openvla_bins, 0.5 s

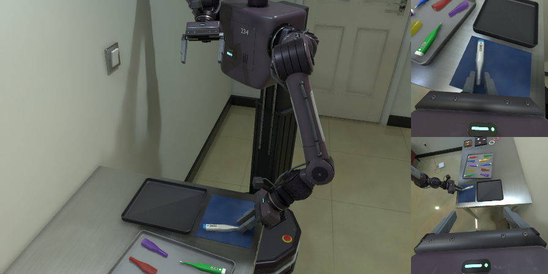R -13 -251 1215, -8 98 -18, -97 -4 24, 110. L 106 255 1093, -67 61 42, 5 -53 85, 20. Camera 817, 0 -85 -53

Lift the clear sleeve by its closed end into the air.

128 133 126 129 124 128 241 128 123 126 128 128 128 0
